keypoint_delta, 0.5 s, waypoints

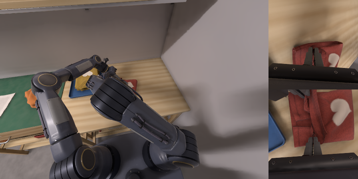R -147 616 411, 29 90 33, 95 -23 -21, 2. L -131 617 548, 59 81 4, 80 -57 -18, 4. Base. Head -9 54. Camera 1452, 0 81 58, 100 0 0

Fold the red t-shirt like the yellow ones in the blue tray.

R499499501483503502504500498 L504493499493508502476514505 B500499500 E499499
